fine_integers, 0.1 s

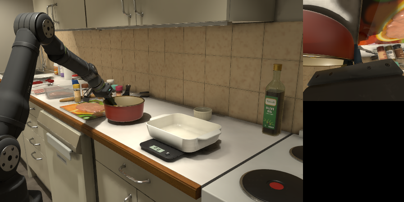R 199 693 64, 39 42 -82, -82 56 -10, 6. Camera 521 -623 430, -9 96 -26, 100 9 -2
19913,69254,6398,-12286,22347,2583,624

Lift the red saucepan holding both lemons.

20460,68691,10528,-12308,22178,2406,1
